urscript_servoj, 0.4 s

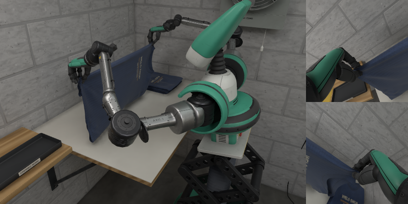R joints 0 116 23 96 103 -44 17, 585 -388 1170, 32 2 -95, 94 7 32, 0, tips 15 38 124, 22 52 126, 5 51 125, -12 47 121, -28 85 110. L joints 95 59 -54 105 62 -81 40, 592 256 1151, 27 -4 -96, -96 0 -27, 0, tips 15 -36 125, 21 -51 126, 6 -51 125, -13 -47 122, -28 -48 109. Torso joints 211. Base. Camera -142 978 1563, 41 -78 -47, -88 -47 1
servoj([-0.0065, 2.0274, 0.4096, 1.6816, 1.7944, -0.7702, 0.3020]) # right
rq_move(255) # right
set_thumb([0.015, 0.038, 0.124]) # right
set_index([0.022, 0.052, 0.126]) # right
set_middle([0.005, 0.051, 0.125]) # right
set_ring([-0.012, 0.047, 0.121]) # right
set_little([-0.028, 0.085, 0.110]) # right
servoj([1.6662, 1.0339, -0.9402, 1.8289, 1.0880, -1.4103, 0.6927]) # left
rq_move(254) # left
set_thumb([0.015, -0.036, 0.125]) # left
set_index([0.021, -0.051, 0.126]) # left
set_middle([0.006, -0.051, 0.125]) # left
set_ring([-0.013, -0.047, 0.122]) # left
set_little([-0.028, -0.048, 0.109]) # left
set_torso([0.211])
set_base([0.000, 0.000, 0.0000])

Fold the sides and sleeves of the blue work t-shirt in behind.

servoj([0.1712, 1.9328, 0.3243, 1.8150, 1.7421, -0.9433, 0.3398]) # right
set_thumb([0.020, 0.076, 0.102]) # right
set_index([0.019, 0.026, 0.112]) # right
set_middle([0.005, 0.040, 0.119]) # right
set_ring([-0.012, 0.048, 0.121]) # right
servoj([1.6365, 1.1348, -0.9029, 1.9469, 1.1995, -1.4942, 0.7185]) # left
rq_move(255) # left
set_thumb([0.021, -0.078, 0.100]) # left
set_index([0.018, -0.026, 0.113]) # left
set_middle([0.005, -0.039, 0.118]) # left
set_base([0.000, 0.000, 0.0002])
